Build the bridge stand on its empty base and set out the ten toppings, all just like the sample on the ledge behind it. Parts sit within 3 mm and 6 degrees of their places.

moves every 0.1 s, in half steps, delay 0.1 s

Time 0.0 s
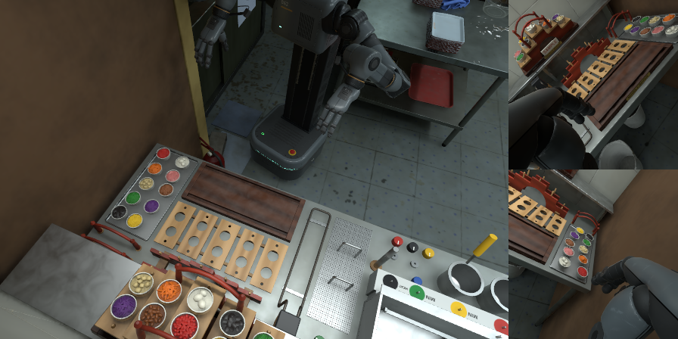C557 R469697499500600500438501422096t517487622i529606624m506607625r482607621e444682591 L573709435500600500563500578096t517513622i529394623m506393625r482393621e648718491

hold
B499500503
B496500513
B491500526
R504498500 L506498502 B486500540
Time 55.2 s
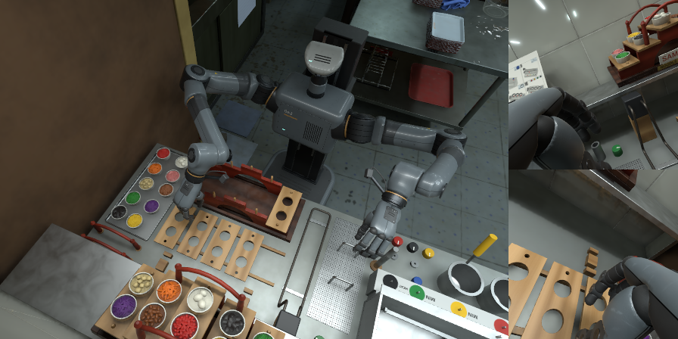C557 R453749363505600505437507423018t517522624i526570625m506544575r487540566e452701471 L579714325462588471526541587036t517480624i526427625m506427625r485427621e671712411

R416564491502498504500
R432560492502498504500e495522492
R454552494
R478530498500500502500
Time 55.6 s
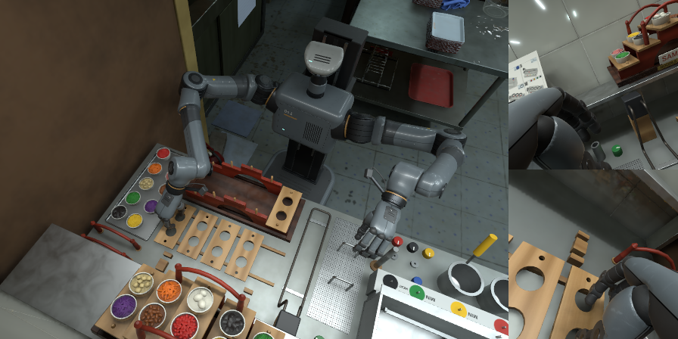C557 R437762361503600507438508422018t517522624i526570625m506544575r487540566e450707469 L579714325462588471526541587036t517480624i526427625m506427625r485427621e671712411

hold
hold
hold
R500514500500500502500t500503500i500499500
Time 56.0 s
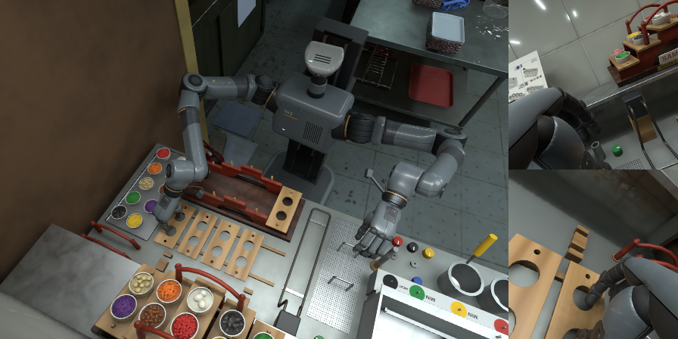C557 R435764361502600507438507422018t517522624i526570625m506544575r487540566e449709469 L579714325462588471526541587036t517480624i526427625m506427625r485427621e671712411

R500526500t500506500i500496500
R500528500
R500522500t500505500i500496500
R502512500t500499500i500496500
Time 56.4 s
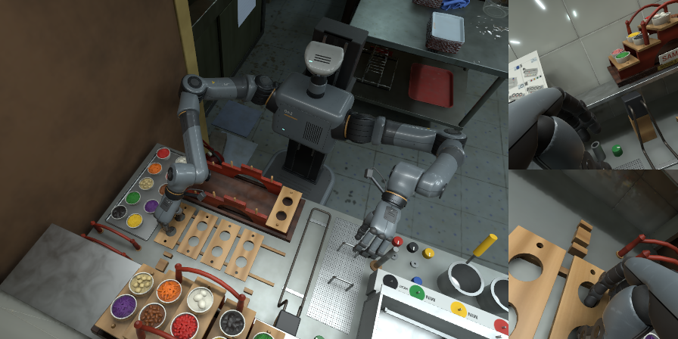C557 R435770361501600507438507422011t517528624i525566625m506544575r487540566e449711469 L579714325462588471526541587036t517480624i526427625m506427625r485427621e671712411

hold
Rt500503499i500498499
Rt500507499i500497499m500500497r500500498
R500492500r500500497
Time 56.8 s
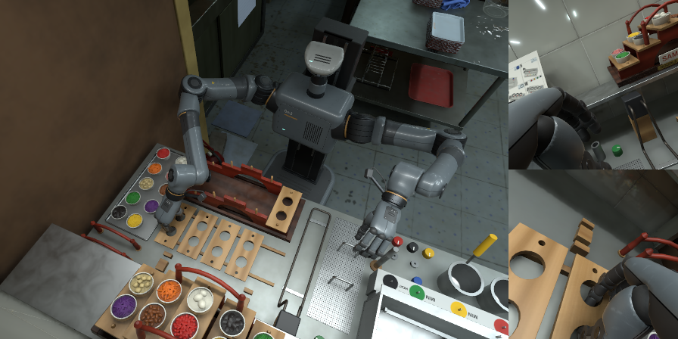C557 R435770361501600507438507422010t517527624i525564624m506544575r487540566e449711469 L579714325462588471526541587036t517480624i526427625m506427625r485427621e671712411

R500482500m500500497
R500468500t501504499i500495499m500500497r500500497
R500462500m500500497r500500497
R500472500m500500497
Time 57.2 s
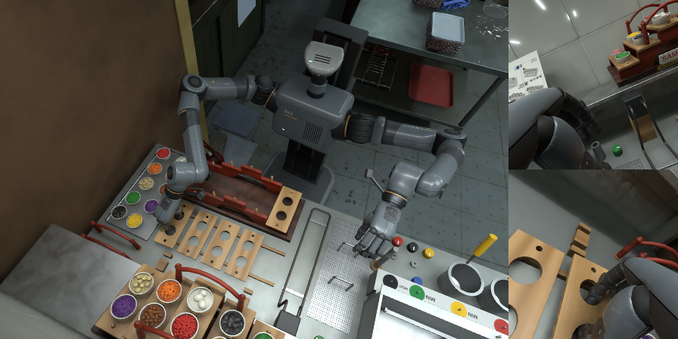C557 R435765361502600507438506422009t516529623i525565625m506544570r487541562e449709469 L579714325462588471526541587036t517480624i526427625m506427625r485427621e671712411

Rm500500497r500501498
R498498500
hold
R502494502
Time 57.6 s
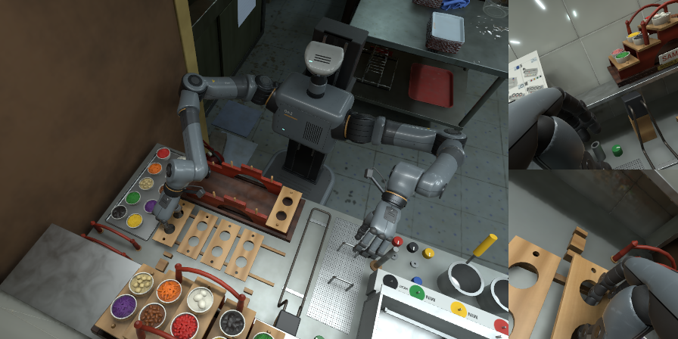C557 R435763361502600507438507422009t516529623i525565625m506544567r487541560e449709469 L579714325462588471526541587036t517480624i526427625m506427625r485427621e671712411

R503472506
R507448513e505474512
R519436534
R533438559500502500500
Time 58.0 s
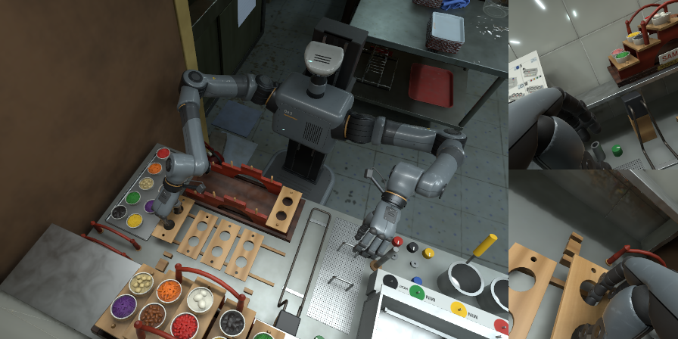C557 R436756363502600507437506422009t517529623i525565625m506544567r487542560e450706470 L579714324462588471526541587036t517480624i526427625m506427625r485427621e671712411

R542450578498502500500
R545466586498502500500
R549476590
R551484590500502498500
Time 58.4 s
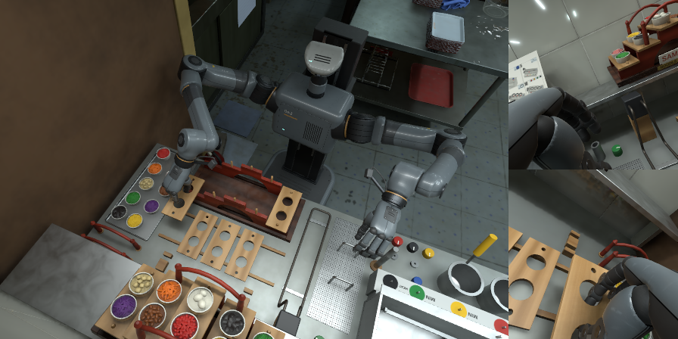C557 R445746380501600505436504423009t517529623i525565625m506544567r487541560e448702486 L579714325462588471526541587036t517480624i526427625m506427625r485427621e671712411

R553488593e505494585
R549494590500502498500
R538506571
R526518548500500500500
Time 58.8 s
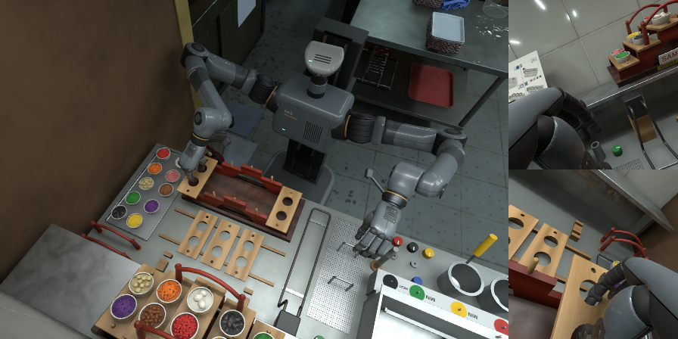C557 R456744399502600503435504424009t517529623i525564625m506544567r487541560e448702504 L579714325462588471526541587036t517480624i526427625m506427625r485427621e671712410

R514516523
hold
hold
hold
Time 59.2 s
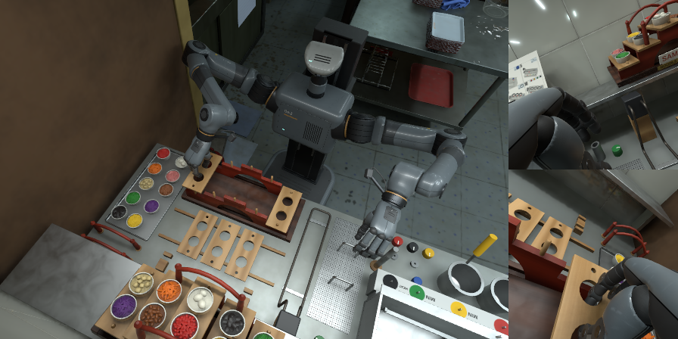C557 R459746403502600503435504424009t517529623i525564625m506544567r487541560e449703510 L579714325462588471526541587036t517480624i526427625m506427625r485427621e671712411

R498504500502502498500
R498510500
R500516498
R502520498
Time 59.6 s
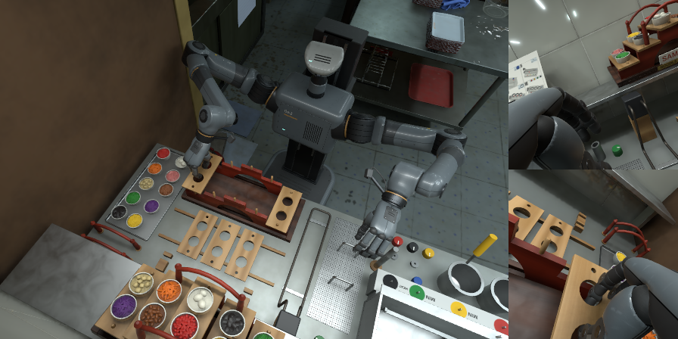C557 R458748403502600504435505424009t517529623i525564625m506544567r487541560e449704509 L579714325462588471526541587036t517480624i526427625m506427625r485427621e672712411

R504522498
R504524498
R502520500
R502516500
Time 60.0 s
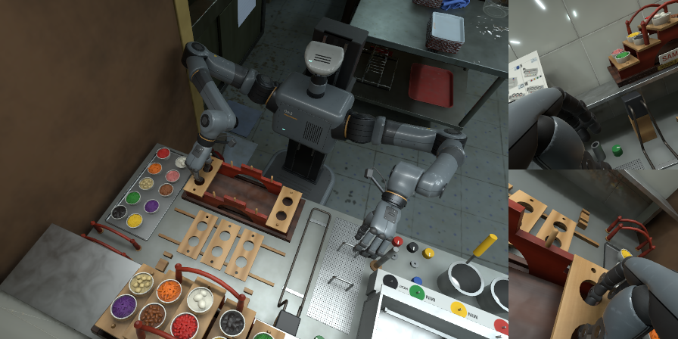C557 R459753403502600504435505424009t517529623i525564625m506544567r487541560e448704509 L579714325462588471526541587036t517480624i526427625m506427625r485427621e672712411

R502516500
R500518500t502505499
R500516500
R500510500
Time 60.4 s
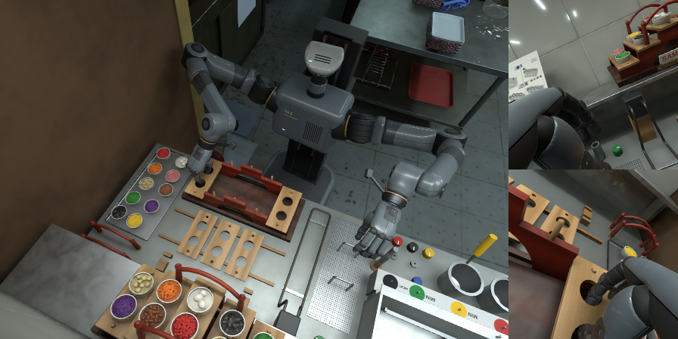C557 R459757403502600505435505424009t517529623i525565625m506544567r487541560e448705508 L579714325462588471526541587036t517480624i526427625m506427625r485427621e672712411

R500504500
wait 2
Rt501502499i500497499
Rt500501500i500500501
Rt500499500i500501500
Rt500498500i500502500
Rt500498500i500502499
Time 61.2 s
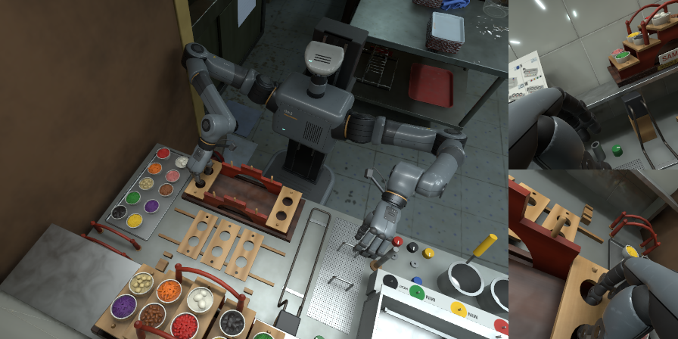C557 R459758403502600504435505424011t517528624i525566625m506544567r487541560e448706508 L579714325462588471526541587036t517480624i526427625m506427625r485427621e671712411

Rt500497500i500503500
Rt500496500i500503500m500500502r500500502
Rm500500505r500499504
Rm500500506r500499505
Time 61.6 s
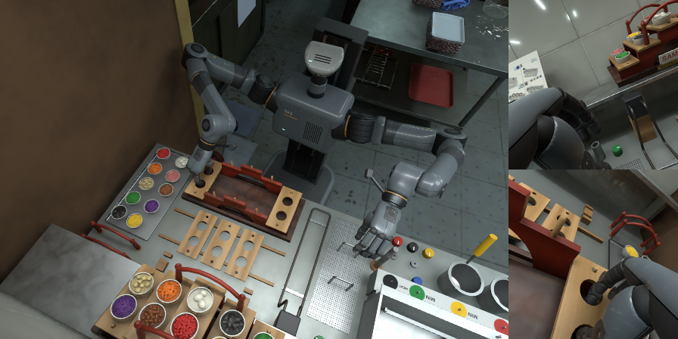C557 R459758403502600504435505424016t517524623i526569625m506544569r487541562e448706508 L579714325462588471526541587036t517480624i526427625m506427625r485427621e671712411

Ri500501500m500500505r500499504
R500486500r500500503
R500458500m500500502
R507436487r500500501
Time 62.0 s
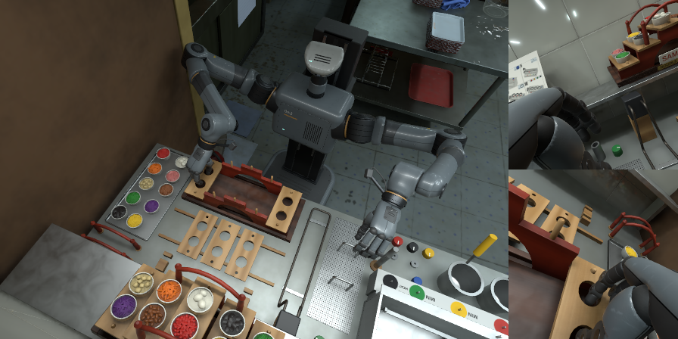C557 R459755403502600504435505424017t517523623i526570625m506543574r487540566e448705508 L579714325462588471526541587036t517480624i526427625m506427625r485427621e671712411

R521426464
R533428442e505464434
R540434429498500502500
R545446421498498502500
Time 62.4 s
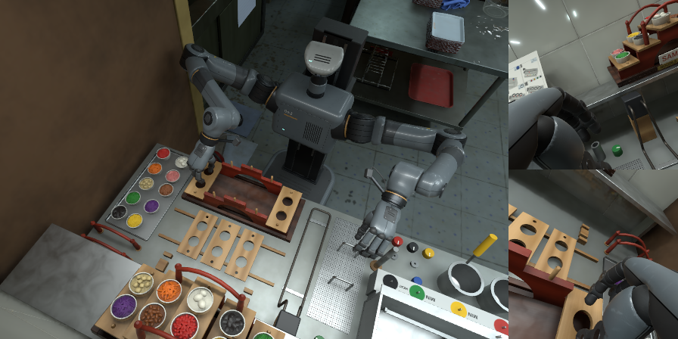C557 R464740394502600504435505424018t517523623i526570625m506543575r487540567e449700500 L579714325462588471526541587036t517480624i526427625m506427625r485427621e671712411

R549464416
R552478410498498502500
R552484408e534480404
R552492408e540484409
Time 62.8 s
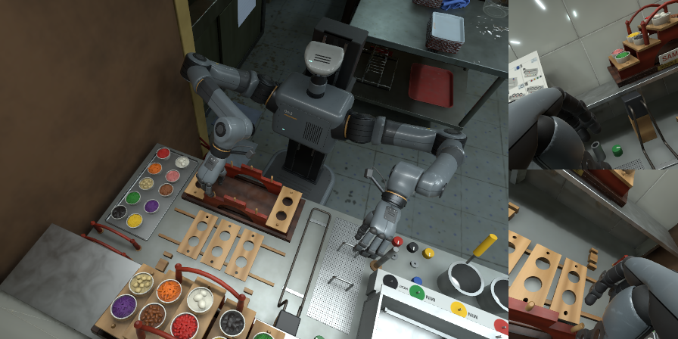C557 R475733375501600504436503423018t517523623i526570625m506543575r487540567e453695479 L579714325462588470526541587036t517480624i526427625m506427625r485427621e671712411

R552504408496500502500e541494411
R547524412496498502500e541506417
R543550421e536516427
R538568431
